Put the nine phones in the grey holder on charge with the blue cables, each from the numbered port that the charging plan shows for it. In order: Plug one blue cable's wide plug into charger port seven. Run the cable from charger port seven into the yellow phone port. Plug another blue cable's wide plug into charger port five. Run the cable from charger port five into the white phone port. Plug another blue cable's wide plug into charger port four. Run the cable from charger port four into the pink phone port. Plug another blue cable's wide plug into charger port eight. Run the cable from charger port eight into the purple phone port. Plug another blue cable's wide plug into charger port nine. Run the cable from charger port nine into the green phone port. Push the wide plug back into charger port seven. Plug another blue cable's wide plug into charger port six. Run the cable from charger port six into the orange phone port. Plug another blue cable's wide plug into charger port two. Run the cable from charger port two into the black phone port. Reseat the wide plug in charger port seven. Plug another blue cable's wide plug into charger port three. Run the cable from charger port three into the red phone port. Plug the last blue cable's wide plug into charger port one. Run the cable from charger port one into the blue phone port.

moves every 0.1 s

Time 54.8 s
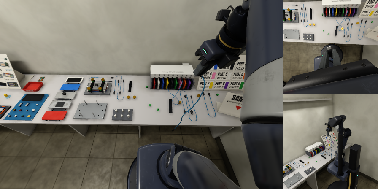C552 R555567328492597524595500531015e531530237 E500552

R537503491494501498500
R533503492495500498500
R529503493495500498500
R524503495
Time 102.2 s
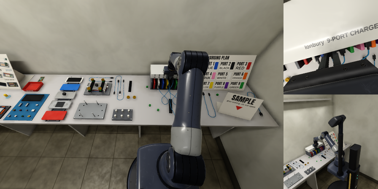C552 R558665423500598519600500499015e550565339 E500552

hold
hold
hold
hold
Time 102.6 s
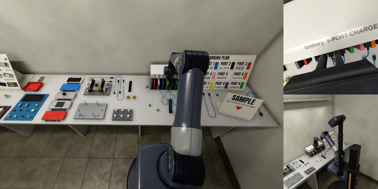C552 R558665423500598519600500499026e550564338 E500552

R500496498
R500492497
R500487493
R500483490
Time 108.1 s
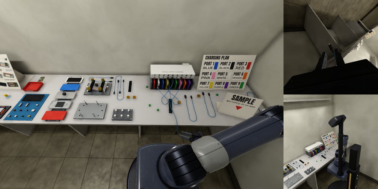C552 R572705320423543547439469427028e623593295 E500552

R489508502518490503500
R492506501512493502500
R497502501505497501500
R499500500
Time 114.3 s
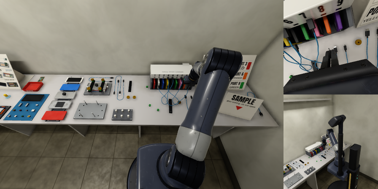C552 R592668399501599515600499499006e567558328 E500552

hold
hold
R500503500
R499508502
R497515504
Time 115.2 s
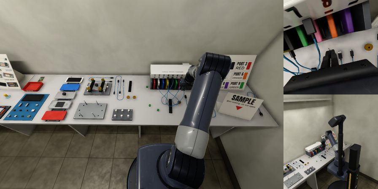C552 R589680404500599514600500499006e567565335 E500552

R490509511
R493503509
R497501507
R499499506
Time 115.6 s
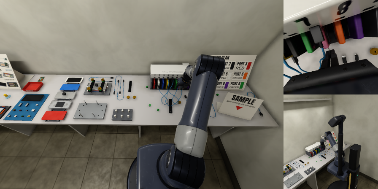C552 R586682408500599515600500499006e566569338 E500552

R500499506
R500499507
R500499506
R500498506
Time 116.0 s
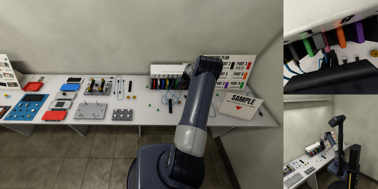C552 R586682411500599514600500499006e566571339 E500552

R500498507
R500498507
R500498506
hold
hold
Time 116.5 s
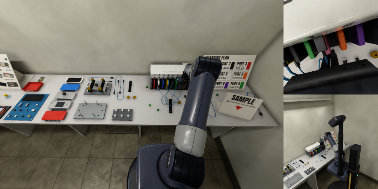C552 R586682412500599514600500499006e566572340 E500552

hold
R500498503
R500498502
R500498501
R500498500501500500512
hold
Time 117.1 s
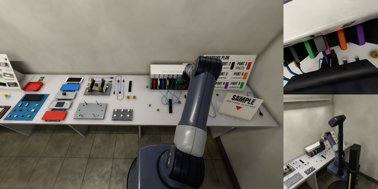C552 R586682412500599514600500499006e566572339 E500552

hold
R500499499
R500499498
R500495497
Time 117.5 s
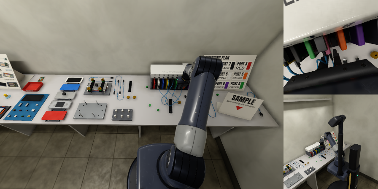C552 R586682412500599515600500499018e566572339 E500552

R500490496
R500481493
R500472489
R500468487
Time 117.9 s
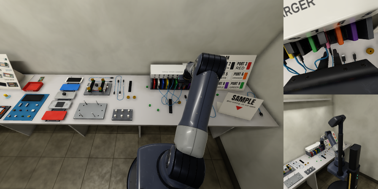C552 R586676410500599515600500499018e565565335 E500552

R500469486
R500476488
R500484492
R500492495
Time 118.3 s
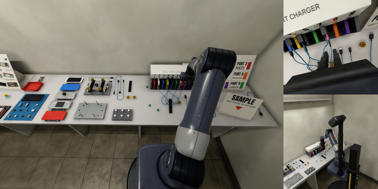C552 R586664405500599515600500499018e564558330 E500552

R500497498
hold
hold
R500492498500500500506
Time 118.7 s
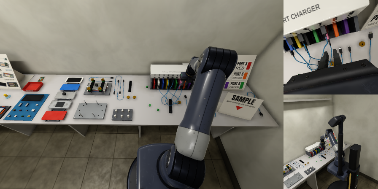C552 R586664404500599515600500499018e564557329 E500552

R502485497
R507481493501501500500
R511483489502501500500
R513493487502502500500
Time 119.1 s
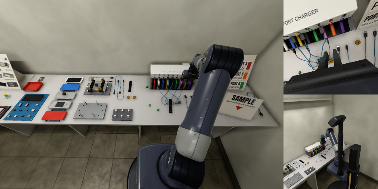C552 R588658402500599516600500498018e564553325 E500552

R513508487
R510524491501501500500
R506536494
R502537497
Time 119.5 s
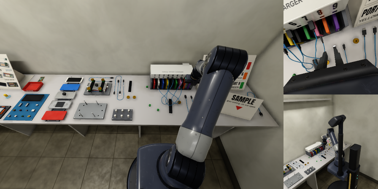C552 R593666398500598518600501496024e567555326 E500552

R500532499
R499524499
R500514499
R500506499
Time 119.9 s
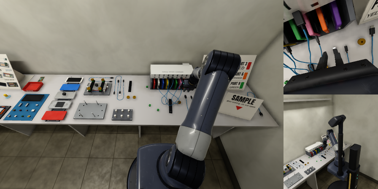C552 R593677398500598518600500496024e569561330 E500552

hold
hold
R501502498
R502505497500501499500
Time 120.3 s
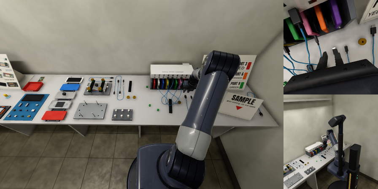C552 R594679397500598518600500496024e570561331 E500552

R503509495
R504513494500501500500
R505515493500502500500
R505515493
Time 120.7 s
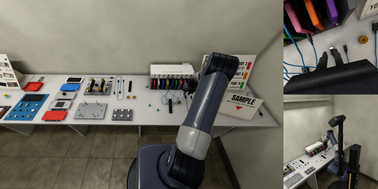C552 R595685395501598517600500494024e571564332 E500552

R504511494500501500500
R502507496500501500500
R501503497
hold
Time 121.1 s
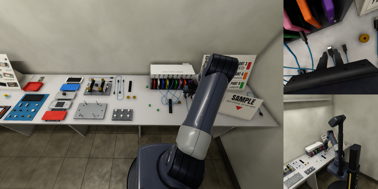C552 R596688394502599517600500493024e572566333 E500552

hold
hold
R499503499
R499507498
R499508498
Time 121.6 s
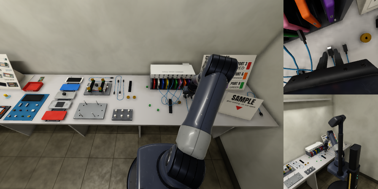C552 R596690393502598517600500493024e573567333 E500552

R499506498
hold
hold
R500499500501500500476
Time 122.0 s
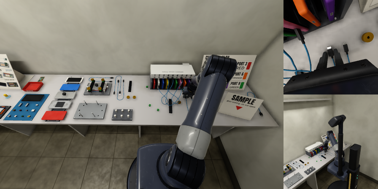C552 R596691393502598517600500493023e573567334 E500552

hold
R500499499500500500500
hold
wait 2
R500498499
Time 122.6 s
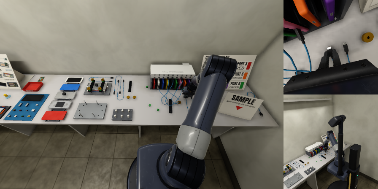C552 R596691393502598518600500493015e573567334 E500552

R500496499
R500493498
R500490496
R500486494499500500500
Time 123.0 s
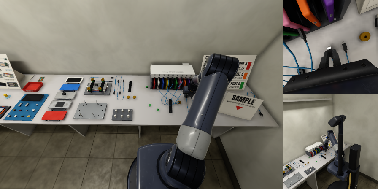C552 R596688392502598518600500493015e572565333 E500552

R499482491
R498478487499499500500
R498474485499499500500
R498471482
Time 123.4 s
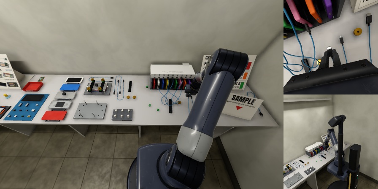C552 R595678387501599516600500494015e571558327 E500552

R498468479499499501500
R499462476
R499458473500499500500
R498456471
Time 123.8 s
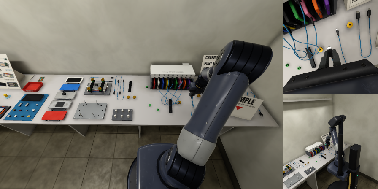C552 R595661376501599516600500495015e567545315 E500552

R499453470501499500500
R500449468502498500500
R501448468503498500500
R502447471504499500500
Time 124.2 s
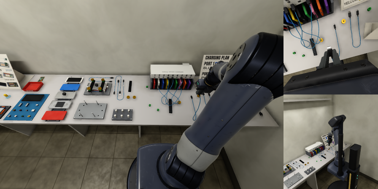C552 R595641365501598520600500497015e560533295 E500552

R504445474505499500500
R506444477506498500500
R507446481506498500500
R507446482506498500500
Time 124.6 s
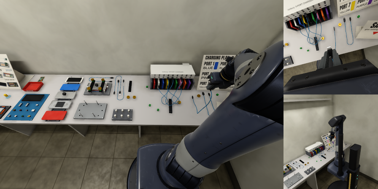C552 R598614354500595530600500500015e550526276 E500552

R507446481506499500500
R507449480504499500500
R506452479503499500500
R506455479502499500500
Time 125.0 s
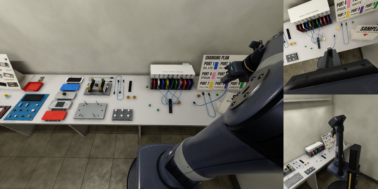C552 R601592345500593536600500501015e542525265 E500552

R505460479501499500500
R505464481
R504469483
R503473482499499500500
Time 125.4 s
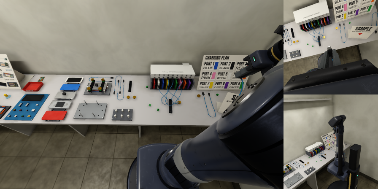C552 R602576336499593537600500502015e538525261 E500552

R501478481497499500500
R500483481496500500500
R499486481496500500500
R499491482496500500500
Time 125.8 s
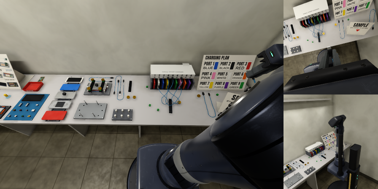C552 R602569328499595532600500503015e535525260 E500552

R499494484496500500500
R498497488496500500500
R498499491
hold
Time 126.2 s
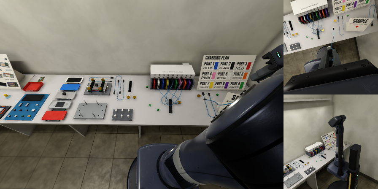C552 R602568323499596528600500503015e534526259 E500552

hold
R501501500
hold
hold
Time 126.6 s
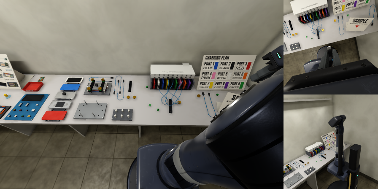C552 R602568323499596528600500503015e534526259 E500552

hold
R500500501
hold
hold
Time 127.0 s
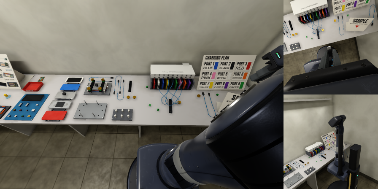C552 R602568323499596528600500503015e534526259 E500552

hold
hold
hold
hold
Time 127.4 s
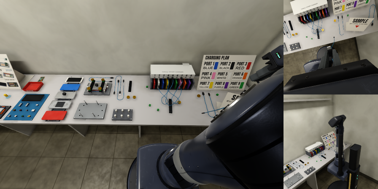C552 R602568323499596528600500503015e534526259 E500552

hold
hold
hold
hold
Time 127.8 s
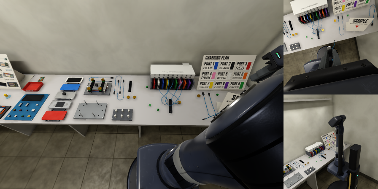C552 R602568323499596528600500503015e534526259 E500552

hold
hold
hold
hold
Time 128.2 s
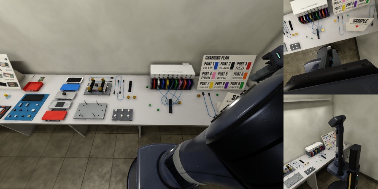C552 R602568323499596528600500503015e534526259 E500552

hold
hold
hold
hold
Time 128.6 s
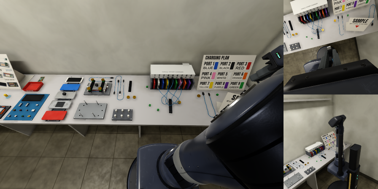C552 R602568323499596528600500503015e534526259 E500552

hold
hold
hold
hold
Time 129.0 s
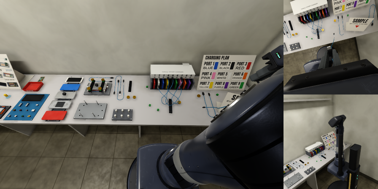C552 R602568323499596528600500503015e534526259 E500552

hold
hold
hold
hold
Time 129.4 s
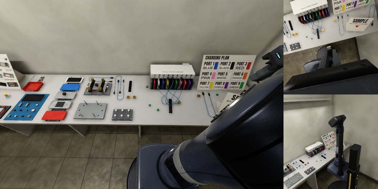C552 R602568323499596528600500503015e534526259 E500552

hold
hold
hold
hold
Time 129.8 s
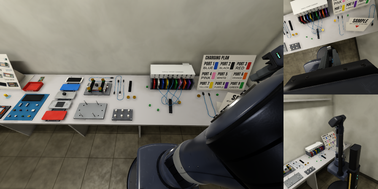C552 R602568323499596528600500503015e534526259 E500552

hold
hold
hold
R500505500
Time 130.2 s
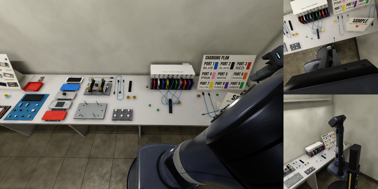C552 R602569323499596528600500503015e534526259 E500552

R500511500
R500518500
R500525501499500500500
R500532502
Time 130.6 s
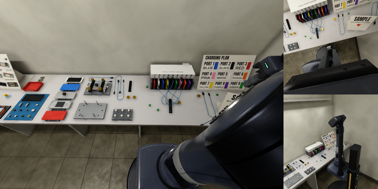C552 R602576323499596527600500503015e533526259 E500552

R501538504
R500544509
R499548514
R499549520499500500500
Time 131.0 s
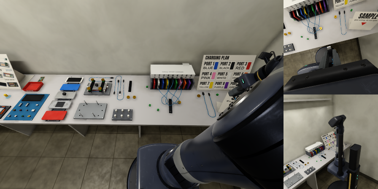C552 R601598328499596527600500503015e536525260 E500552

R499548526
R499544533499500500500
R498541539
R497539545499500500500
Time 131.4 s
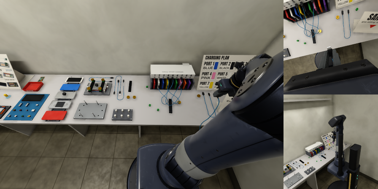C552 R600618343499597524600501503015e547526271 E500552

R497535548499500500500
R497533551499500500500
R496532552
R496530551500500499500
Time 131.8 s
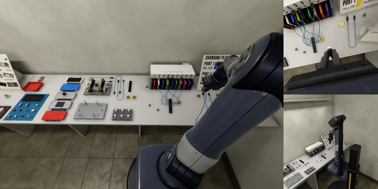C552 R599633365499598522600500503015e558530289 E500552

R496529552
R497527552500501500500
R497526551
R497525548500501500500
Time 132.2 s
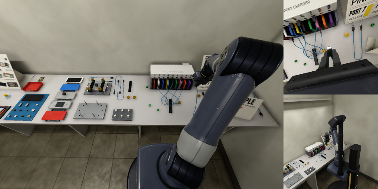C552 R597646387499598521600500502015e564541309 E500552

R497524546501502500500
R498520541
R499516534
R500512527501501500500
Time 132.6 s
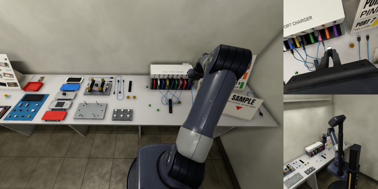C552 R596655404500598521600500501015e567553323 E500552

R500510521
R499507514501501500500
R499504509
R500501504
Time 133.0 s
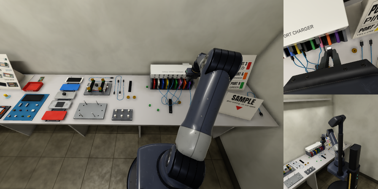C552 R595658410500598522600500499015e568558329 E500552

R501500500501500500500
hold
hold
hold
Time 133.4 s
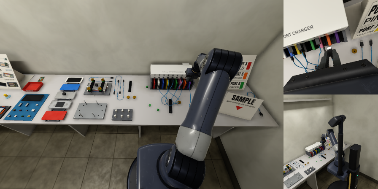C552 R596658410500597523600500499015e568558329 E500552

hold
R499498499
R499498498
hold
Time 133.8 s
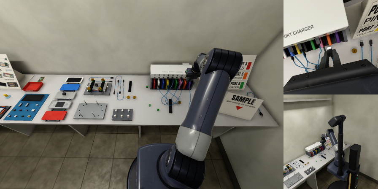C552 R595658410500597523600500499015e568558329 E500552

hold
hold
hold
hold
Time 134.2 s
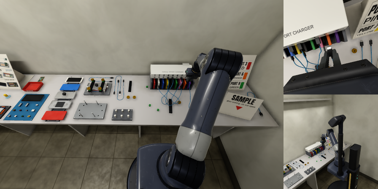C552 R596658410500597523600500499015e568558329 E500552

hold
hold
hold
hold
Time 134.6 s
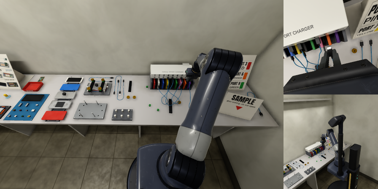C552 R596658410500597523600500499015e568558329 E500552

hold
hold
hold
hold
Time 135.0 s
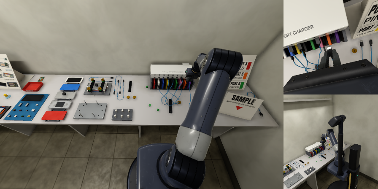C552 R596658410500597523600500499015e568558329 E500552

hold
hold
R500502502
R500506505
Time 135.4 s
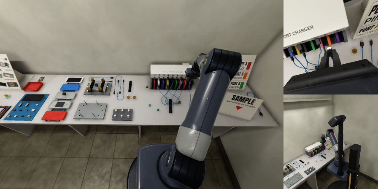C552 R596659411500597522600500499015e568559329 E500552

R501510509
R501511512499500499500
R500512513
R500509512
